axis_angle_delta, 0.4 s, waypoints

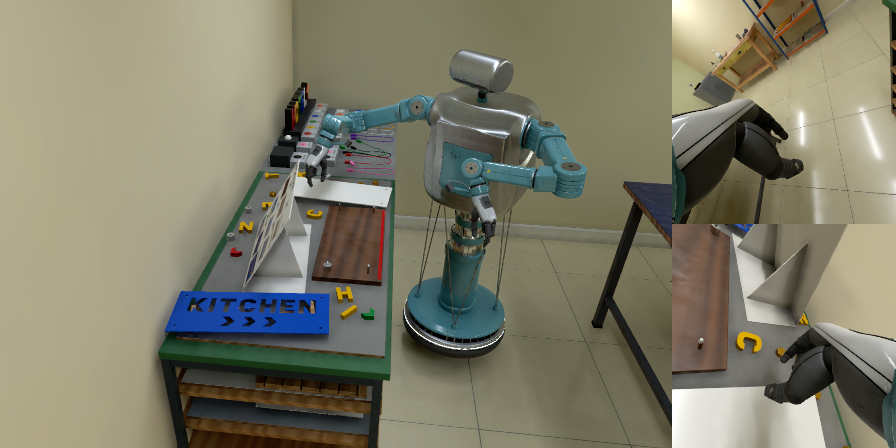R 491 -439 937, -6 1 -100, 99 -14 -6, 26, tips 15 18 125, 15 75 125, 6 43 75. L 467 226 937, 0 0 -100, -46 -89 0, 24, tips 16 -19 125, 15 -74 126, 7 -43 74. Base. Camera 1898 743 1820, -68 -53 -50, -62 78 2

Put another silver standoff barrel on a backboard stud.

right position: 0.0 0.0 0.0; rotation: 0.32 -0.03 0.95 0.1; gripper: 2.6; thumb: 0.0 0.0 0.0; index: 0.0 0.0 0.0; middle: 0.0 0.1 0.0
left position: 0.0 0.0 0.0; rotation: 0.30 0.93 0.22 0.1; gripper: 2.5; thumb: 0.0 0.0 0.0; middle: 0.0 -0.1 -0.1
base: -1.9 -3.0 3.0
